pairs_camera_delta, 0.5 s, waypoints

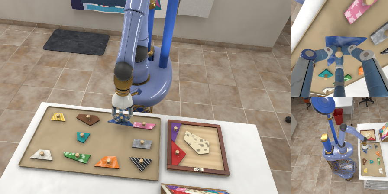R -108 96 1024, -10 77 62, 16 63 -76, 8, tips 0 -14 146, 10 6 146, -9 5 146. Base. Camera 1788, 7 -69 -72

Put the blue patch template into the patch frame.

position x=+199 y=+23 z=-33 rotation rx=-14.5 ry=+22.2 rz=+2.8 grip=-8 thumb thumb_x=+0 thumb_y=+10 thumb_z=-5 index index_x=-15 index_y=-8 index_z=-8 middle middle_x=+16 middle_y=-9 middle_z=-10 | base forward=+0 left=+0 turn_left=+0.0
